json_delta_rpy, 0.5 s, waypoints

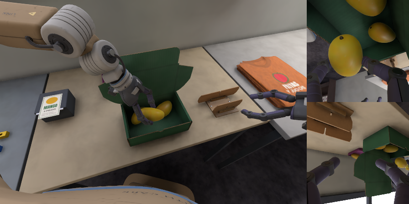R 421 -234 175, 37 69 -62, -88 47 0, 63, tips 0 -40 146, 0 40 147. L 354 79 136, 10 -50 -86, 100 3 9, 41, tips 0 12 144, 0 -45 150. Base. Head 13 52. Camera 99 16 525, 59 14 -80, 22 -97 0

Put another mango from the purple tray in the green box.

{"right": {"position": {"x": 0.0, "y": -0.4, "z": -0.1}, "grip": 0.51, "thumb": {"thumb_x": 0.0, "thumb_y": -0.2, "thumb_z": 0.0}, "index": {"index_x": 0.0, "index_y": 0.8, "index_z": -0.3}}, "left": {"position": {"x": 29.6, "y": -76.0, "z": -0.1}, "rotation": {"roll": -1.6, "pitch": -7.6, "yaw": -4.5}, "grip": 0.21, "thumb": {"thumb_x": 0.0, "thumb_y": -5.2, "thumb_z": -1.8}, "index": {"index_x": 0.0, "index_y": 10.7, "index_z": -0.4}}}
